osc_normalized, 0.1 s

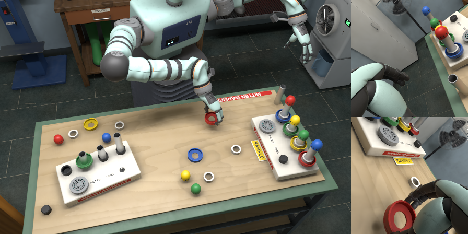R 503 -96 925, 0 1 -100, 100 6 0, 49, tips 13 8 105, 20 70 105, 6 70 105. L 514 272 1072, 0 0 -100, -100 0 0, 81, tips 13 10 103, 18 -89 104, 3 -90 105. Base. Camera 1020 -585 1806, -52 33 -79, 53 85 0

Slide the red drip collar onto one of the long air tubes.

[-0.023, -0.135, 0.064, -0.003, 0.001, -0.018, 0.15, 0.000, 0.000, 0.000, 0.000, 0.000, 0.000, 0.000, 0.000, 0.000, 0.000, -0.002, 0.001, 0.000, 0.000, 0.000, -1.00, 0.000, 0.000, 0.000, 0.000, 0.000, 0.000, 0.000, 0.000, 0.000, 0.000, 0.000, 0.000]
